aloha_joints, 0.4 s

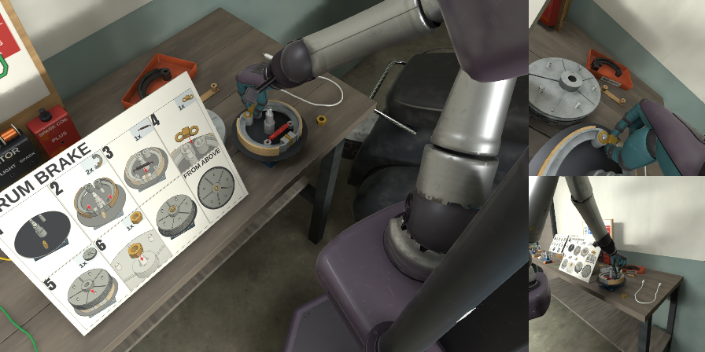R joints 41 38 61 118 -97 23 72, 529 98 82, 5 1 -100, 96 29 5, 4, tips 16 33 124, 16 59 126, 6 45 62, -10 42 56, -22 42 51. Torso joints 637. Base. Camera -120 406 843, 50 -26 -82, -47 -89 0
[0.716, 0.670, 1.056, 2.056, -1.685, 0.399, 1.255, 0.04, 0.016, 0.033, 0.124, 0.016, 0.059, 0.126, 0.006, 0.045, 0.062, -0.010, 0.042, 0.056, -0.022, 0.042, 0.051, 0.637, 0.000, 0.000, 0.000]

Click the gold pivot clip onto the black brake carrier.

[0.722, 0.661, 1.062, 2.055, -1.655, 0.397, 1.231, 0.00, 0.017, 0.044, 0.121, 0.017, 0.048, 0.121, 0.006, 0.044, 0.063, -0.010, 0.042, 0.056, -0.022, 0.042, 0.051, 0.637, 0.000, 0.000, 0.000]
